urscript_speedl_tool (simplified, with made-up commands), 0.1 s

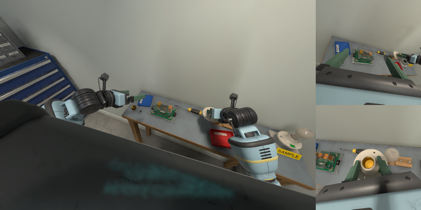R 322 481 370, 4 72 69, 100 -1 -5, 49. L -117 360 386, 61 44 66, 79 -28 -55, 110. Base. Camera 640, 0 75 66, 100 0 0

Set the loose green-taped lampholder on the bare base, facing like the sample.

right: speedl(in_tool([0.008, 0.128, -0.040, -0.72, 0.00, 0.68]), a=5)
right: rq_move(164)
left: speedl(in_tool([0.000, 0.000, 0.000, 0.00, 0.00, 0.00]), a=5)
left: rq_move(0)
set_base([0.000, 0.000, 0.00])
